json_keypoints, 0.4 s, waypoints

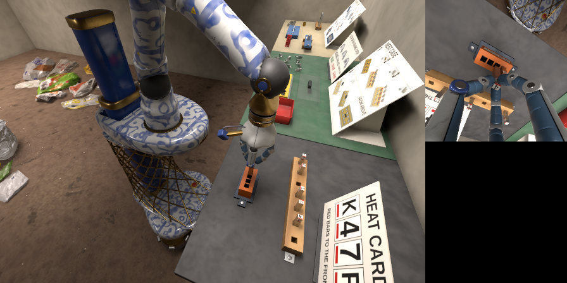R 472 -83 126, 1 0 -100, -14 99 0, 9, tips 0 -11 146, 11 6 146, -12 7 146. Base. Camera 548 -446 558, -35 61 -71, 87 49 -1
{"arm": {"points": [470.9, -83.1, 245.6, 474.0, -97.5, 125.7, 470.0, -68.8, 125.6], "thumb": [0.0, -11.0, 145.6], "index": [11.3, 5.8, 145.9], "middle": [-12.1, 6.6, 145.8]}, "base": [0.0, 0.0, 0.000]}

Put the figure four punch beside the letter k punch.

{"arm": {"points": [470.5, -85.5, 237.6, 473.4, -93.0, 117.5, 470.5, -73.2, 117.8], "thumb": [0.0, -5.2, 142.4], "index": [1.4, 2.5, 140.9], "middle": [-2.9, 1.6, 140.4]}, "base": [0.3, -0.2, 0.001]}
